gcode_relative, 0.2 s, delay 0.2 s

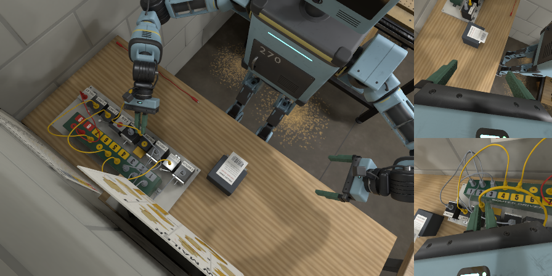R 598 -259 192, 67 39 -64, 43 -90 -9, 11. L 386 326 338, 10 -58 -81, -99 -16 -1, 110. Base. Camera 775 92 1140, -30 -14 -94, -60 79 7

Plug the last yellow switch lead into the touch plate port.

T1 G91 G1 X0.7 Y-0.4 Z-29.0 A-0.2 B-0.4 C0.4 S0.0
